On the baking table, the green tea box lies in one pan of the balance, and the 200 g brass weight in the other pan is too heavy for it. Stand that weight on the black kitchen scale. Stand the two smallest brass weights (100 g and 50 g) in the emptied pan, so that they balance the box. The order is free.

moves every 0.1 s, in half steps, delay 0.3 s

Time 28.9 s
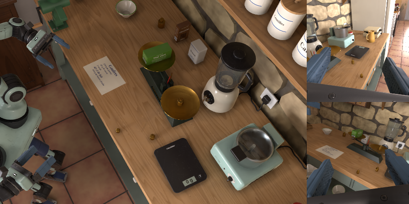C561 R423789358556507582577460450094e325757335 L425783458583507445445522420094e331758435

hold
R502492500 L502494500e486500511
R502476500e502478502 L502478500e467496525
R504456499500500498500e505458503 L504458499500500498500e453490537
R504444499e505446503 L504444499e453484537
R506444499e505442505 L506442499e461482529
R502456500e503450505 L502454500e469490519
R496476501500500502500 L496474501500500502500e475502516
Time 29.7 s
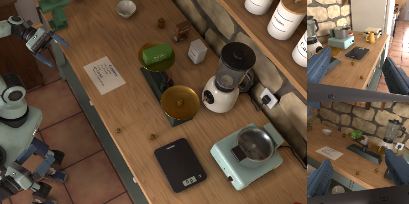C561 R423785358557506582577460450094e325755335 L425779458583506445445522420094e327758437

Le480508510
hold
hold
hold
hold
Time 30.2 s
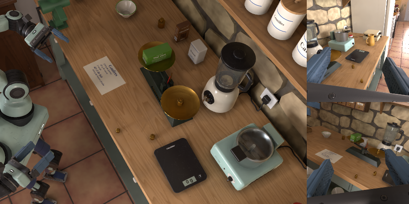C561 R424779358557507582577460450094e326746336 L425773458583507445445522420094e321756442

hold
L520508498501498504500
L540516496501498506500
L576528492502496512500
L604536490503494516497
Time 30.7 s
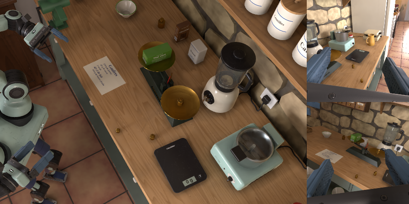C561 R423778358557507582577460450094e325746336 L425773458583507445445522420094e320757442

L624544488506492519500
L632548486507490523500
L636550486507490525500
L638552485506490527500
L638552487506488529500
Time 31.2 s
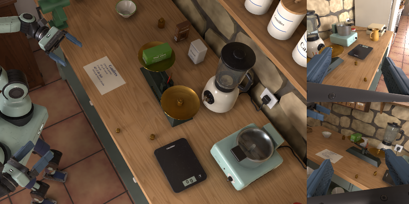C561 R423778358557507582577460450094e325746336 L441778457584515448445519418091e329751448

L638554487509488531496
L638554487509486531500
L638552487509486533497
L638552487509486533500
L636550488509486533500
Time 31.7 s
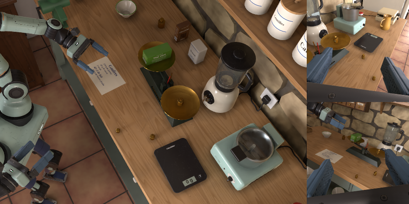C561 R423778358557507582577460450094e325746336 L467788454582534454448513416087e351742458

L634550488509486531500
L632548488509486531500
L622544488506488527500
L615540492505488525497
L611538493505488523500
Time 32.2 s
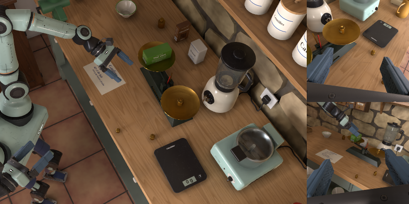C561 R423778358557507582577460450094e325746336 L493799452576554463453507412086e376741465

L617542492507488523500
L625548490507488523500
L630556487509488525500
L628560487507488525497
L621564485507490521500
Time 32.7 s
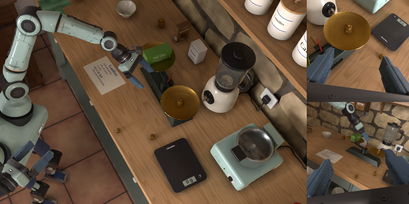C561 R423778358557507582577460450094e325746336 L515807450567568470458502409083e401749474

L609564483506492517500
L585560484504494511500
L561550487
L535532493
hold
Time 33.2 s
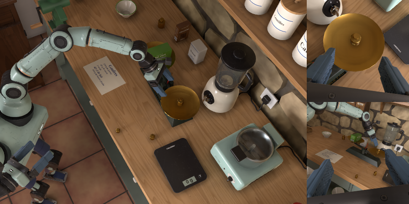C561 R423778358557507582577460450094e325746336 L539819447557579477463499407080e429767470

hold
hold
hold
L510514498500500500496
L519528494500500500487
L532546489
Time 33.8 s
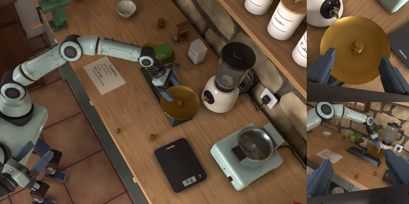C561 R423778358557507582577460450094e325746336 L545824446556580478465500406080e437776465

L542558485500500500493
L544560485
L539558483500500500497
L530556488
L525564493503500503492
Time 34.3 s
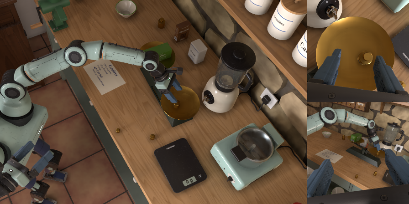C561 R423778358557507582577460450094e325746336 L550830444556580478465500406060e441782463

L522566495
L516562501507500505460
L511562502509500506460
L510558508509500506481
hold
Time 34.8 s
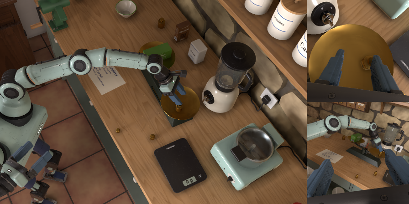C561 R422778358557506582577460450094e325746336 L554831441558577475464497407035e446791459

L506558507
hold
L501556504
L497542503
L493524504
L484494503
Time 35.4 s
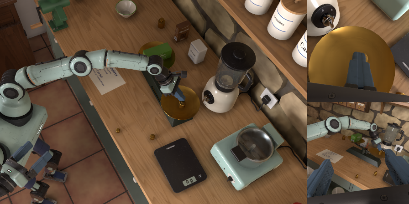C561 R422778358557506582577460450094e325746336 L555832442559577477465499406000e447792458

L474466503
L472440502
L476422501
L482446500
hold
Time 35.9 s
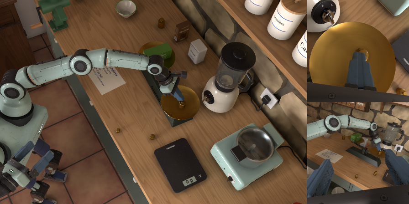C561 R423778358557507582577460450094e325746336 L553831442556580478465499407000e446790458

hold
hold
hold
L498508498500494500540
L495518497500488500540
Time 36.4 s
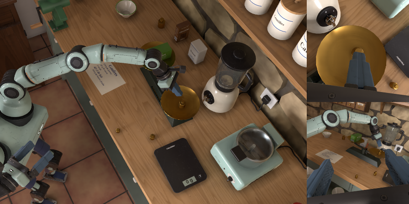C561 R423778358557507582577460450094e325746336 L551822442556580479464500407000e443784458

L491528494500482500540
L487530495500478500526
L489524496e484468491
L494514499e490480492
L498506500500496500500e496490493
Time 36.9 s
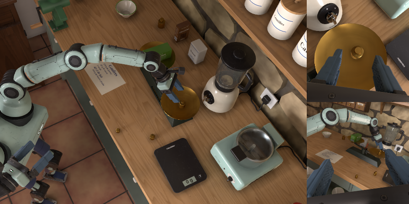C561 R423778358557507582577460450094e325746336 L550824442557580482470500405066e442782458

Le498498498
hold
hold
L510518498500500500497
L522536495
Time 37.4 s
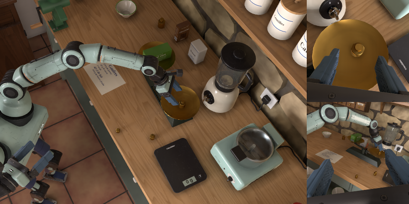C561 R423778358557507582577460450094e326746336 L549827441558580486476500403066e440777457

L535554491500500500496
L541560489500500500494
L539554490
L531544491500500500492
L522528495
L514516497
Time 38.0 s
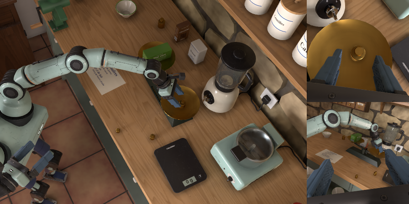C561 R423778358557507582577460450094e325746336 L553833440558580486476500403057e444784455

hold
hold
hold
L500502500500500500460
L500502500500500500460
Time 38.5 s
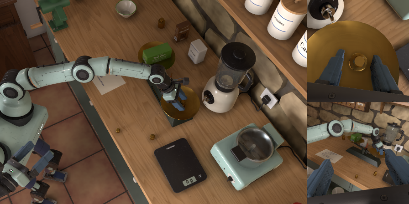C561 R423778358557507582577460450094e325746336 L557839439558580486476500403049e448794452

L500502500500500500460
L500500500500500500490
L500500500500500500490
L500500500500500500490
hold
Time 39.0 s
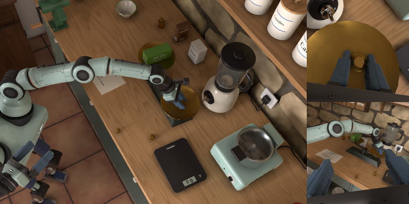C561 R423778358557507582577460450094e325746336 L557839439558580485476500403029e448794452

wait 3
L494484501
L490466500
L482438500
L476418501
L474416501
L476424503
L484448501
hold
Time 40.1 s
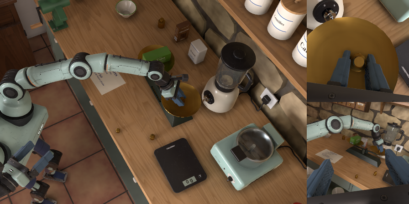C561 R423778358557507582577460450094e325746336 L555830439558580485476500403029e446789452

hold
hold
hold
L491486486500502500500
L481478467500504500500
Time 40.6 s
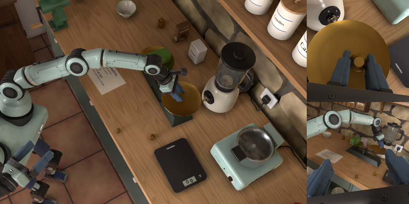C561 R423778358557507582577460450094e325746336 L552822440558580485476500403029e444783453

L474480428500508500500
L471494394500512500500
L475514364500516500500
L479528353500518500500
L483540350500520500500
L487550351500522500500
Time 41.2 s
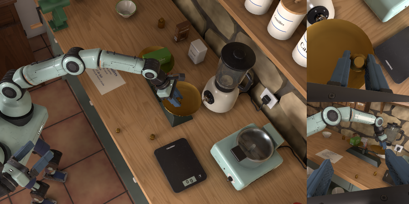C561 R423778358557507582577460450094e325746336 L549820429557580483472500404029e442779451

L490564355500522500500
L494576364500522498500
L497594378500520498500
L500606396500520498500
L503612420500516500500
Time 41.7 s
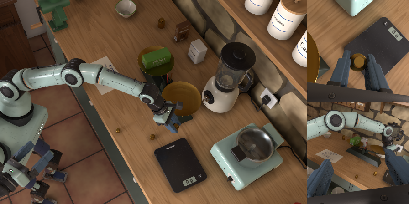C561 R423778358557507582577460450094e325746336 L546829401554580476459500409029e442781438

L508608443498514500500
L509598465
L510584481
L508564490500502500500
L505546497
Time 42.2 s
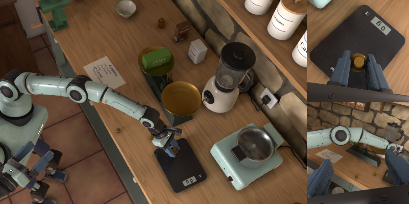C561 R423778358557507582577460450094e325746336 L547849383551580469449500414029e447794428

L503526497
hold
L500504500
hold
hold
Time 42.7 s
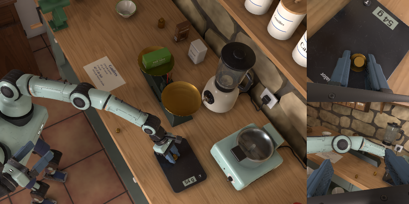C561 R423778358557507582577460450094e325746336 L549860381551580468448500415029e449804426

hold
L500504500500500500524
L498498500
L489482506
L475458516
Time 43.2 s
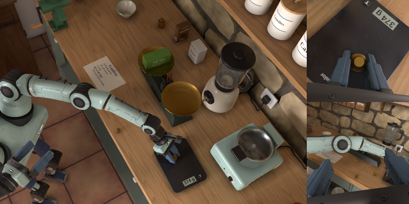C561 R423778358557507582577460450094e325746336 L549860381551580468448500415029e449804426

L452436533e470372541
L432426553500502500512e451346549
L414432575e434340557
L402448596500502502509e425352563
L396470610500502502500e424374577
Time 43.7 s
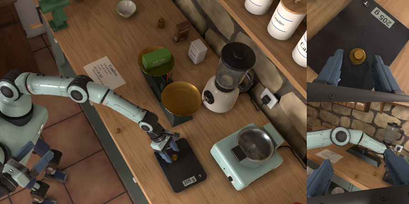C561 R423778358556507582577460450094e325746336 L544854383551580468447500415064e447795429

L393490615500504502506
L399508611
L411524601
L443540569
L475550538
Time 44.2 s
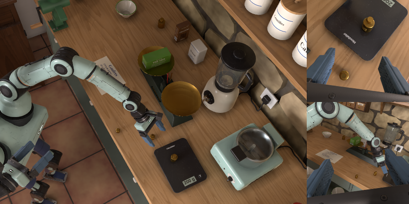C561 R423778358556507582577460450094e326746336 L526846402551580467446500416080e434768442

L497542513
L504526501
hold
L500502498500502500500
L500500500
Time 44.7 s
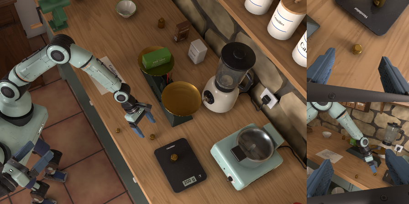C561 R423778358557507582577460450094e325746336 L517853413550580467445500416080e429763453

hold
hold
L511516494500500500492
L522530487500500500478
L530548479
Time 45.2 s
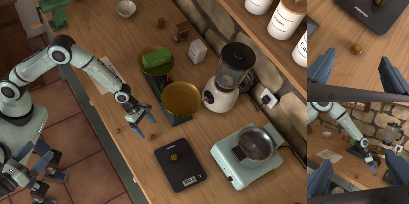C561 R423778358557507582577460450094e325746336 L517853412550580467445500417080e430764453

L534554478500500500493
L530550479
L525540484500500500492
L518526488
L511516494
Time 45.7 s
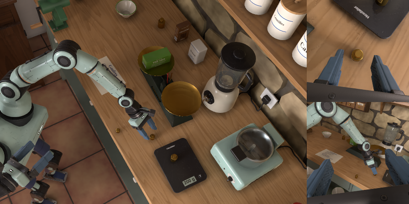C561 R423778358557507582577460450094e325746336 L522860410550580466444500417051e435769451

hold
hold
hold
L500500500500500500460
L500500500500500500460
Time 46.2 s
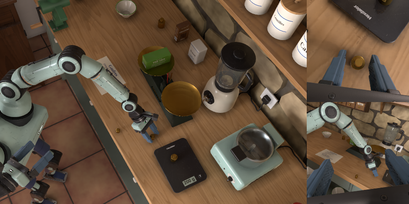C561 R423778358557507582577460450094e325746336 L525865408550580466444500417043e439774449

L500500500500500500463
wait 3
L500480500
L500462500
L500440500
L500434500
L500450500
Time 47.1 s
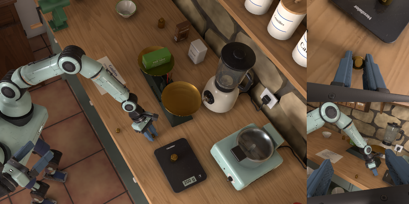C561 R423778358557507582577460450094e325746336 L525865408549580467444500417022e439774449

L500470500
L500488500
hold
hold
hold
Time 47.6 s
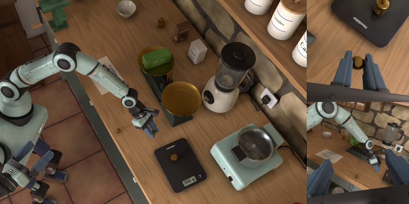C561 R423778358557507582577460450094e325746336 L525855408550580467444500417022e435769448

L500480500500498500500
L502456502500494500500
L506420507500490500500
L511394514500486500500e465460491
L519376524500482500500e463462491
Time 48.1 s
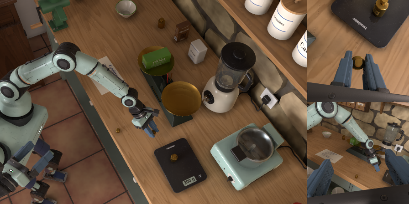C561 R423778358557507582577460450094e325746336 L525854408550580467444500417022e435768448

L528370537500478500500e470470494
L545380556500476500500
L558396573500474500500
L575424593500474500500
L583452603500474500500
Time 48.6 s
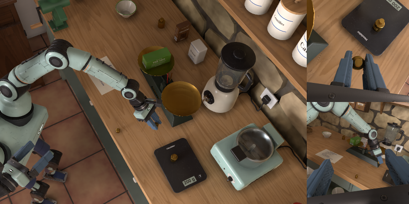C561 R423778358557507582577460450094e325746336 L527835411552580471452500412022e429762446

L588480608502474500500
L587498604502476498500
L581516591502480498500
L573530576500486498500
L556542552
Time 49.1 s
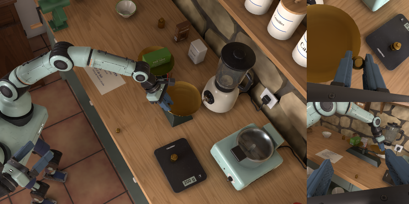C561 R423778358557507582577460450094e325746336 L540820428556581481468499405022e433767446

L542550532500496498500
L525544513
L515536505
L509522502
hold
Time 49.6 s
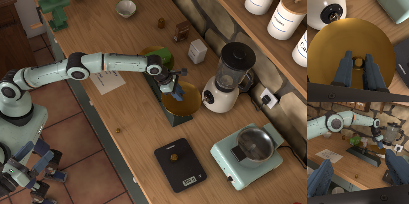C561 R423778358557507582577460450094e325746336 L554826442558580486477500403022e445785448

hold
hold
L500500500500500500524
L498496500
L488482502
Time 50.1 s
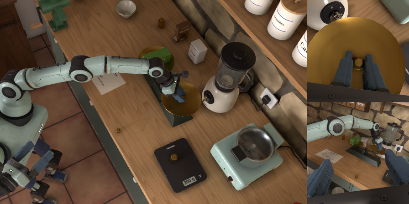C561 R423778358557507582577460450094e325746336 L556831443559580486477500403022e446789448

L475466505
L446448505500502502500
L418444501501504504506
L391458488501510506500
L373480478503514505505
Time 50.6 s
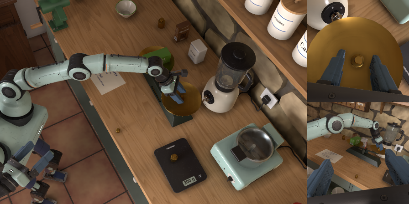C561 R423778358557507582577460450094e325746336 L554828443559580486477500403046e445786449

L362504466504516507500
L359520460504518509505
L358532456504520511500
L359540454505522513504
L361544454505522513500
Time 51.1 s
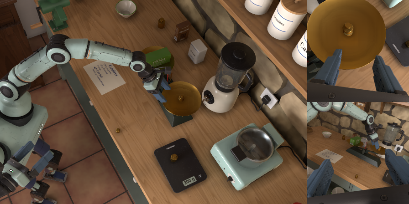C561 R423778358556507582577460450094e325746336 L533822440556582484471501404062e429762452

L363548453505522513505
L367552452504522511500
L369558452504522511505
L375566451504522509500
L383576451504520509504
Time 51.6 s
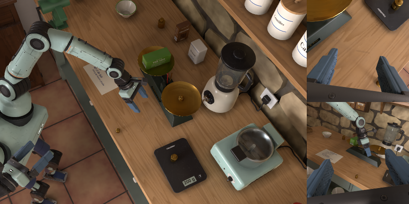C561 R423778358556507582577460450094e325746336 L506829431547586479458501409071e412750456

L405588455504518509500
L426596460504514507500
L457590470501510506500
L479576478501506504500e540514465
L496550489e531512473
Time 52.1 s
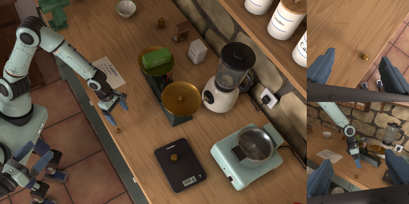C561 R423778358556507582577460450094e325746336 L484843421539589476446501416080e405747458

hold
hold
hold
hold
L500500500
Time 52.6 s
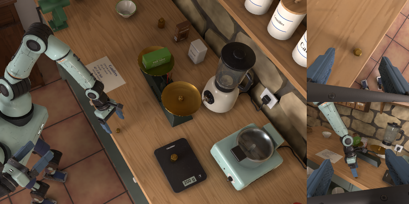C561 R423778358557507582577460450094e325746336 L480855418536590475443500418080e411749453

L500502500500500500490
L505514495
L509530492500500500484
L516542488
L520548488500500500492
